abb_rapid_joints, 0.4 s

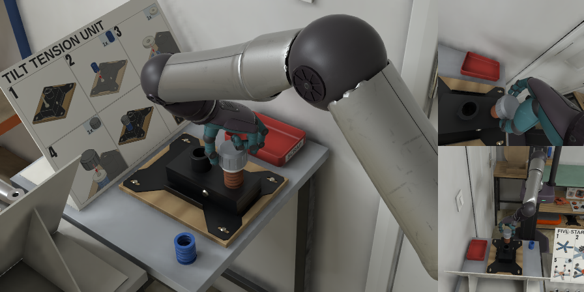R joints 1 47 -4 69 -33 78 119, 603 -145 129, 1 -1 -100, -38 -93 0, 60, tips 15 9 124, 24 84 125, 7 85 125, -10 40 66, -22 39 60. Torso joints 641. Camera 52 450 819, 54 -55 -64, -74 -67 -6
MoveAbsJ [0.9,47.3,-4.4,69.5,-32.8,77.9,119.4], vmax, fine, tool0;
g_MoveTo 60.5;
Set_thumb [15.0,9.0,124.0];
Set_index [23.6,84.2,125.4];
Set_middle [6.5,84.8,124.9];
Set_ring [-10.2,40.0,65.9];
Set_little [-21.7,38.7,59.7];
Set_torso [641.1];

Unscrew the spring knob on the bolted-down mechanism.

MoveAbsJ [1.1,44.7,-3.5,74.1,-36.1,71.7,114.1], vmax, fine, tool0;
g_MoveTo 33.2;
Set_thumb [15.0,19.7,124.1];
Set_index [23.6,75.5,125.5];
Set_middle [6.5,75.5,125.0];
Set_ring [-10.3,40.0,65.7];
Set_little [-21.4,38.6,59.8];
